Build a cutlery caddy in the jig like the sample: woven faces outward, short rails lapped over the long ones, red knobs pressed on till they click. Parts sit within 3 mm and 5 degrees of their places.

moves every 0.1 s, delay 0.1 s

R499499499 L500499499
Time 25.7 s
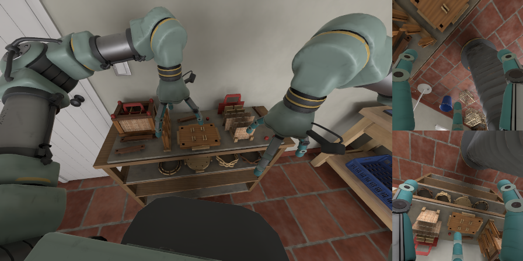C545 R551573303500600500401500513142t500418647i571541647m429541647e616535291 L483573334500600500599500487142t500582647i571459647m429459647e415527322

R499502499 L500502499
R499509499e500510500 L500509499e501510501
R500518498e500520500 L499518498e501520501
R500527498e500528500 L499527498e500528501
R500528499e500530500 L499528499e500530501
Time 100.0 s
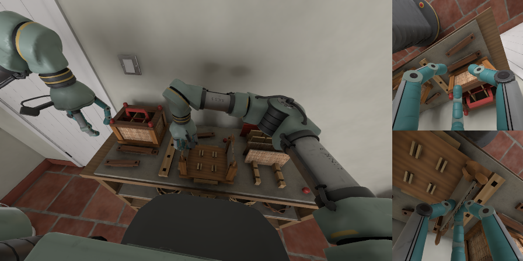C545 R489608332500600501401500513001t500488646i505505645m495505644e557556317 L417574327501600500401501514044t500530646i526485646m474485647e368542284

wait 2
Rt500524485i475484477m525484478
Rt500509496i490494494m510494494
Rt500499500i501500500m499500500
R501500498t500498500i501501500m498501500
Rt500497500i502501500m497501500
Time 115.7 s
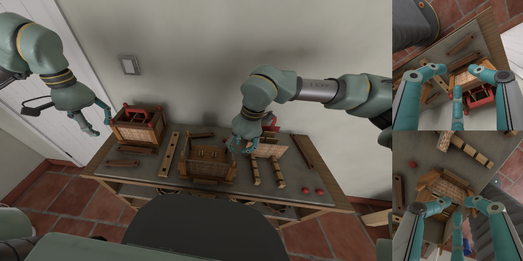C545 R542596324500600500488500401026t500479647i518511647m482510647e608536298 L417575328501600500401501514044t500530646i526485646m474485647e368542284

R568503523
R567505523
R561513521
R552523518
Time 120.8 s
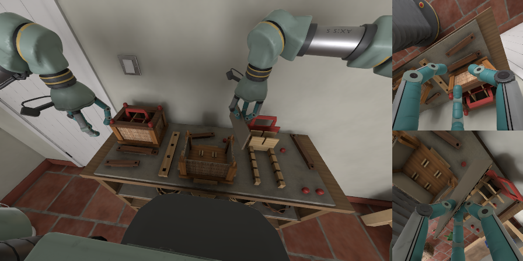C545 R540573341501599510598497519002t500488646i504505645m494505644e600515296 L417575328501600500401501514044t500530646i526485646m474485647e368542284

R466492501502452494500
R466492501502452494500
R466493501502452493500
R466494502502452493500
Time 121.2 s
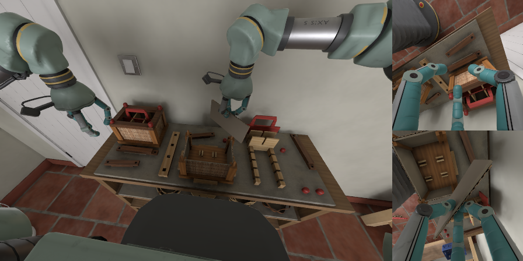C545 R528571342502599513572489569002t500488646i504505645m494505644e590511299 L417575328501600500401501514044t500530646i526485646m474485647e368542284

R468496502502453493500
R472502501502459494500
R478509500501467495500
R486514499501479497500
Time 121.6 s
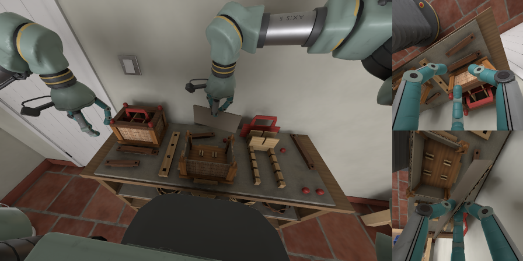C545 R517571343502599516527484595002t500488646i504505645m494505644e580508302 L417575328501600500401501514044t500530646i526485646m474485647e368542284

R494515499501489498500
R498510499
R501504498500499500500
hold
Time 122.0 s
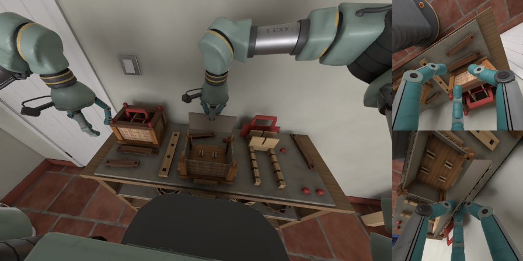C545 R514576343503598517512482598002t500488646i504505645m494505644e577510304 L417575328501600500401501514044t500530646i526485646m474485647e368542284

R501498498
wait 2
R501500499500499500500
R501502499500497499500
R500507499499497498500
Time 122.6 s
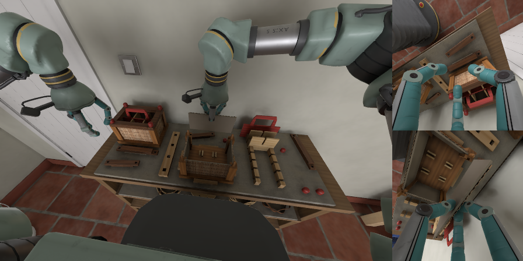C545 R514576343502599517512483598002t500488646i504505645m494505644e577511304 L417575328501600500401501514044t500530646i526485646m474485647e368542284

R499512498499498497500
R499514498
R500514499500500498500
R501510499
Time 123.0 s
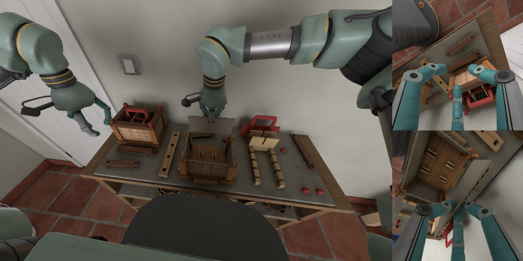C545 R514580343505599516509484598002t500488646i504505645m494505644e575512305 L417575328501600500401501514044t500530646i526485646m474485647e368542284

R501507499
R501505498500500499500
R501504498
R500503497500499499500
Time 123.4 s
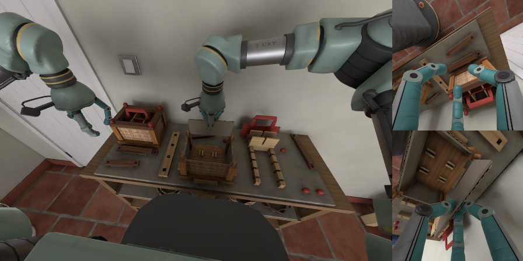C545 R514583343506599516509483598002t500488646i504505645m494505644e575514306 L417575328501600500401501514044t500530646i526485646m474485647e368542284

R500501496500498500500
R500501495500496500500
R500500495
R500500497
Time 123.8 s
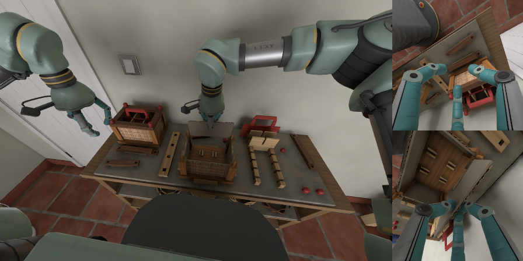C545 R514584343506599516507483598002t500488646i504505645m494505644e575514306 L417575328501600500401501514044t500530646i526485646m474485647e368542284

R499500500499501501500
R500500501499502502500
R501501501499502503500
R502500499500502502500
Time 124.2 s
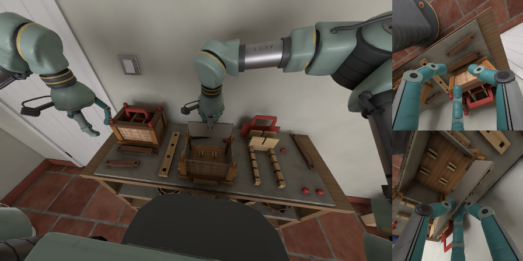C545 R513585343505599515506484599002t500488646i504505645m494505644e575515307 L417575328501600500401501514044t500530646i526485646m474485647e368542284

R502500498500503502500
R502499497499504501500
R502499499497504502500
R503500502494502502500
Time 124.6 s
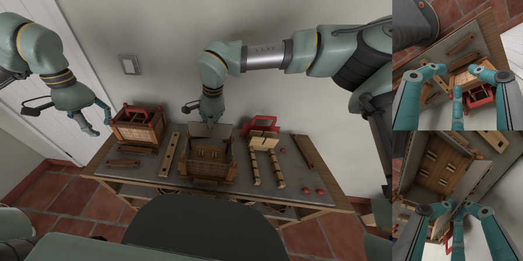C545 R514585343504599515510485598002t500488646i504505645m494505644e576516307 L417575328501600500401501514044t500530646i526485646m474485647e368542284

R503501507491500502500
R504504509489498502500
R504505509490498502500
R503504506493499501500
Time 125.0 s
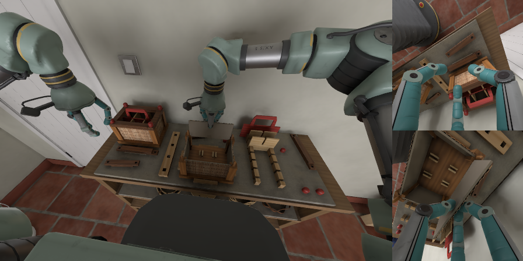C545 R514586345502600506511494599002t500488646i504505645m494505644e575518308 L417575328501600500401501514044t500530646i526485646m474485647e368542284

hold
hold
hold
R501504498
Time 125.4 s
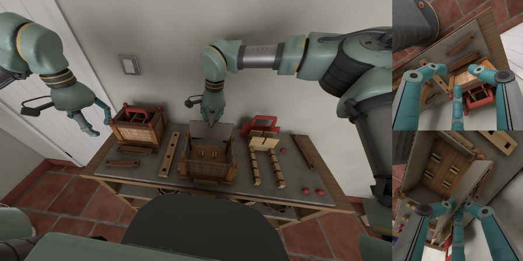C545 R515587346501600499510501599002t500488646i504505645m494505644e574520309 L417575327501600500401501514044t500530646i526485646m474485647e368542284

R501511499
R501522499
R501530499
R501537498
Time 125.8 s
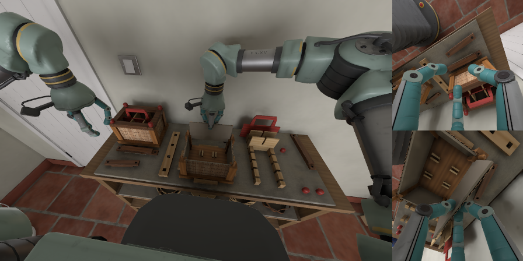C545 R515591346501600499510501599002t500488646i504505645m494505644e574522310 L417575328501600500401501514044t500530646i526485646m474485647e368542284

R501538498
R501534498
R501527499
R501518499
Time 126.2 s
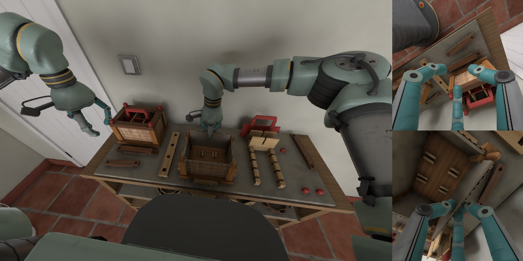C545 R515604346501600499510501599002t500488646i504505645m494505644e574530312 L417575327501600500401501514044t500530646i526485646m474485647e368542284

R501512499
hold
R501502498
hold
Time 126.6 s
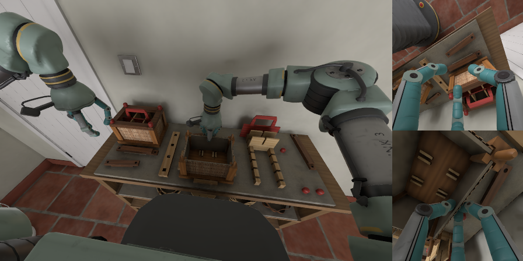C545 R515609346501600499510501599002t500488646i504505645m494505644e574533313 L417575327501600500401501514044t500530646i526485646m474485647e368542284

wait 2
Rt500517491i482488486m518488487
Rt500500501i499500500m501500500
Rt500498500i501501500m499501500
Rt500498500i502501500m498501500
Rt500497499i503501499m497501499
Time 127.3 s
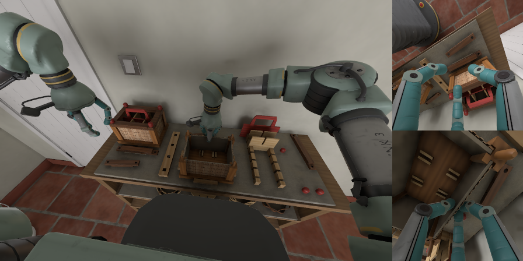C545 R515609346501600499510500599006t500486647i505507646m492507645e574533313 L417575328501600500401501514044t500530646i526485646m474485647e368542284

Rt500493499i510504500m493503500
Rt500490499i512504500m492504501
Rt500494500m492503502
Rt500498501i506502501
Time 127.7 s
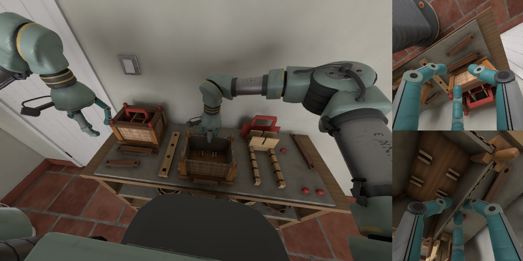C545 R515610346501600499510501599022t500478646i514510646m486510645e574533313 L417575327501600500401501514044t500530646i526485646m474485647e368542284

Rt500501501m497501501
Rm498501500
Ri501500500
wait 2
R501491498t500503499i497498499m502498499
R501482498t500507498i492495497m507495497
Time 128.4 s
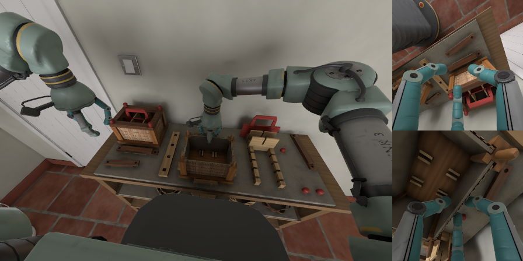C545 R515610346501600499510501599028t500478647i519511646m481511646e574533313 L417575327501600500401501514044t500530646i526485646m474485647e368542284

R504470499500504501500t500502499i498498499m502499499e503487496
R508463499500511501500t500505498i494496497m506496497e506482494
R518464499500524500500t500497501i504502502m497502502e514485492
R527471499500535500500
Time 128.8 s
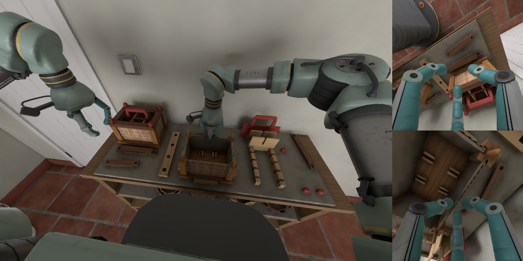C545 R516602346500600499515501599018t500482645i514508645m485508644e576529311 L417574327501600500401501514044t500530646i526485646m474485647e368542284

R534483499500544500500
R536491500500548500500
R537495500500549499500
R536497500500549499500
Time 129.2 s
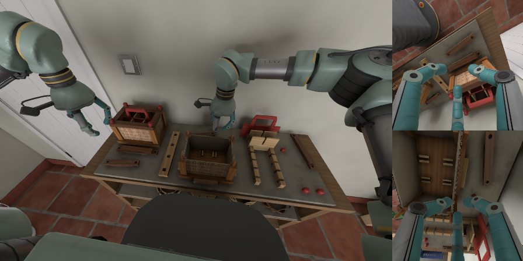C545 R525594346500600499557501582024t500480646i517510646m483510646e584526308 L417574328501600500401501514044t500530646i526485646m474485647e368542284

R536497499500550499500
R536497499501550500500
R537497499501550500500
R537497499500549500500
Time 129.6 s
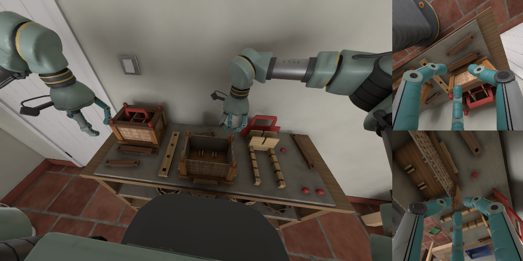C545 R537594347500600499593500537025t500480646i518510647m483510646e593526304 L417574328501600500401501514044t500530646i526485646m474485647e368542284

R537497499500549500500
R536497500500549500500
R536497500500550499500
R536497499500550500500
